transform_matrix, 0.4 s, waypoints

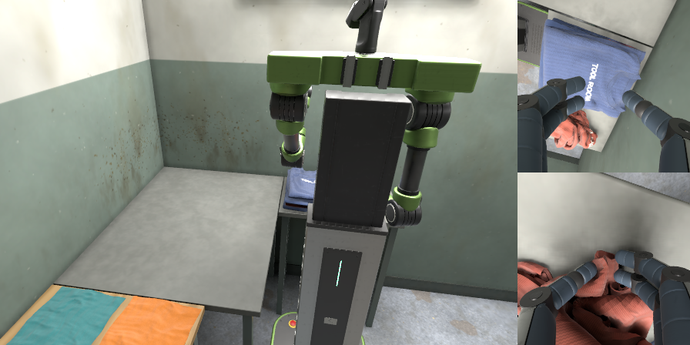R 456 -204 841, 21 1 -98, -38 92 -7, 18, tips 0 -16 146, 12 21 146, -12 18 146. L 614 205 1182, -6 0 -100, 97 25 -5, 40, tips 0 29 145, 12 -28 146, -12 -28 146. Base. Camera -1012 143 1760, 88 14 -46, 17 -99 2
right matrix: -0.903 -0.375 0.209 0.456 -0.382 0.924 0.007 -0.204 -0.196 -0.074 -0.978 0.841; gripper: 0.018; thumb: 0.000 -0.016 0.146; index: 0.012 0.021 0.146; middle: -0.012 0.018 0.146
left matrix: -0.248 0.967 -0.055 0.614 0.969 0.248 -0.004 0.205 0.010 -0.054 -0.998 1.182; gripper: 0.040; thumb: 0.000 0.029 0.145; index: 0.012 -0.028 0.146; middle: -0.012 -0.028 0.146
base: 0.000 0.000 0.000

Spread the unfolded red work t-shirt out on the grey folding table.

right matrix: -0.903 -0.375 0.210 0.456 -0.382 0.924 0.007 -0.204 -0.196 -0.074 -0.978 0.841; gripper: 0.005; thumb: 0.000 -0.008 0.146; index: 0.012 0.014 0.146; middle: -0.012 0.011 0.146
left matrix: -0.248 0.967 -0.055 0.614 0.969 0.248 -0.004 0.206 0.010 -0.054 -0.998 1.182; thumb: 0.000 0.030 0.145
base: 0.000 0.000 -0.001
